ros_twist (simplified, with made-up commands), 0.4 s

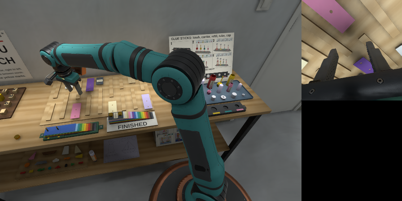R 629 540 870, 8 -7 -99, 62 79 0, 54. Camera -89 344 1448, 67 -21 -71, -27 -96 2

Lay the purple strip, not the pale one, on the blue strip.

twist: {linear: {x: 0.193, y: -0.102, z: -0.085}, angular: {x: -0.05, y: -0.09, z: 1.02}}
gripper: {position: 0.054}
